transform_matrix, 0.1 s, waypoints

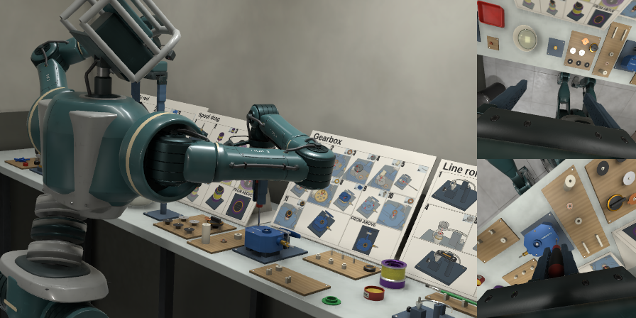R 441 -71 935, 1 0 -100, 32 95 1, 20. L 330 276 1131, 0 0 -100, 0 -100 0, 110. Base. Camera -811 -1435 1416, 64 74 -20, 76 -64 5
right matrix: -0.947 0.321 0.009 0.441 0.321 0.947 0.005 -0.071 -0.007 0.008 -1.000 0.935; gripper: 0.020
left matrix: 1.000 0.000 0.001 0.330 0.000 -1.000 0.000 0.276 0.001 0.000 -1.000 1.131; gripper: 0.110
base: 0.000 0.000 0.000

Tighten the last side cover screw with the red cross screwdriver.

right matrix: -0.811 0.584 0.004 0.441 0.584 0.811 0.000 -0.071 -0.003 0.002 -1.000 0.931; gripper: 0.000
left matrix: 1.000 0.000 0.000 0.331 0.000 -1.000 0.000 0.276 0.000 0.000 -1.000 1.131
base: -0.001 0.000 0.000
